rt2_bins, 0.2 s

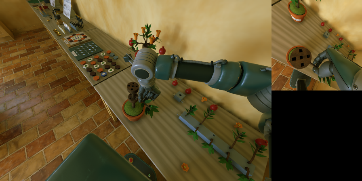R 345 159 1106, -40 12 -91, 86 -28 -42, 3, tips 15 37 124, 23 56 125, 6 55 125, -10 43 56, -22 42 50. Base. Camera 116 41 1513, 50 34 -79, 56 -83 0

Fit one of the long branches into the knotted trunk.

0 129 134 127 128 128 127 254 128 128 128 128 128 128 128 128 128 128 128 128 128 128 128 128 128 128
